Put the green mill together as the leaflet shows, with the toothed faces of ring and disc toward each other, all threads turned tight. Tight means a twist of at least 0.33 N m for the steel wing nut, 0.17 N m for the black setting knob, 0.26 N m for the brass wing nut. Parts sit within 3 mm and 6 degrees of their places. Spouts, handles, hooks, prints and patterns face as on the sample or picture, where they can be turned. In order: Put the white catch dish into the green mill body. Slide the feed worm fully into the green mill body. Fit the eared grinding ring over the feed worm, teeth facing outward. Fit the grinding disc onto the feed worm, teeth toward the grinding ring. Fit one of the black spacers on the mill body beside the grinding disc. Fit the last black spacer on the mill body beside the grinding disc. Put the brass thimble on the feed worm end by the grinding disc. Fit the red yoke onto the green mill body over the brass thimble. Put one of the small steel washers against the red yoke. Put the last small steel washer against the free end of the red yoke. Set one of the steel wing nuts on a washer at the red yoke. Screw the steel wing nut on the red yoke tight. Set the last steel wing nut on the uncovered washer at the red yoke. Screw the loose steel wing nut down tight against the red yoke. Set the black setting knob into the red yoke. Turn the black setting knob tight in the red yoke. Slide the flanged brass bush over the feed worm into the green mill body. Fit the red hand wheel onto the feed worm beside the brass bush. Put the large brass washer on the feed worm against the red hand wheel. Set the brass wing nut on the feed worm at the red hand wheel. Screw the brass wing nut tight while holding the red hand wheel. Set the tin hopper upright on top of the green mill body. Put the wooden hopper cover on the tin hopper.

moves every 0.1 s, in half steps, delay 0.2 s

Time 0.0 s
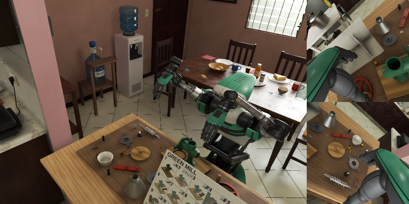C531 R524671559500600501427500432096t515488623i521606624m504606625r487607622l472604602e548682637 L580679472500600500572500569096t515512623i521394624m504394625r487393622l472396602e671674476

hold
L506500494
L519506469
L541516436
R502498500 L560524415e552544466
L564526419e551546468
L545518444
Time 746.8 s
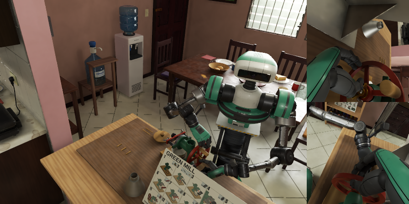C531 R578699473523596515559499419008t516534624i523557625m505557625r490543556l478542551e539699554 L571721458436504576562443555027t514465621i523423625m507423626r490460566l479461560e692719475

L513494525t509540502
L511494524t507545502
L509490522t504549501
Lt502552500
Lt500553499
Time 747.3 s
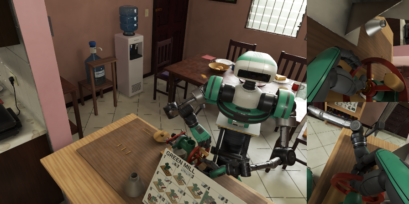C531 R577699473523596515559499419008t517534624i524557626m506557625r490543556l478542551e539699554 L573723460435504576560441555026t524464621i523423625m507423626r490460566l479461560e695721476

Lt499553499
L503482520t498553498
L488476511t498552498
L474476501t498551498
L468488498t498547498
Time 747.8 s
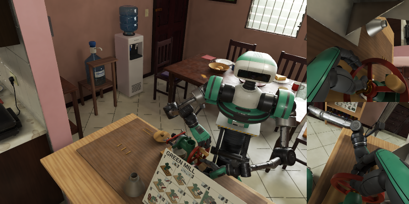C531 R578699473523596515559499419008t517534624i524557625m505557625r490543556l478542551e539699554 L573723459435504576559441555030t521468623i523423625m507423626r490460566l479461560e694720476

Rt501529488i497487494m500490495 L468504499t500540497
L478506507t502532497
L491500512t503523497
Lt504516497
Lt506513498
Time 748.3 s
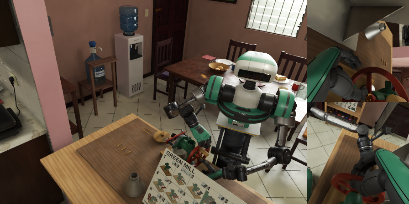C531 R578700473523596515558499419008t516534624i524556625m506556625r490543556l478542551e539699554 L567724455436504576561443554051t511489624i523423625m507423626r490460566l479461560e687718475

Lt506510498
Lt506508498
Lt506508499
hold
Lt506509500
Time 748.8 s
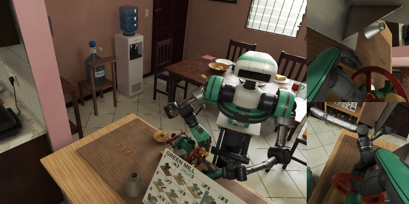C531 R578700473523596515558499419008t516534624i524557625m506557625r490543556l478542551e539699554 L567724456436504577562443554046t511485621i523423625m507423626r490460566l479461560e687718475

Lt506509501
hold
Lt506508501
Rt501529487
Lt506507501
hold
Lt507506501
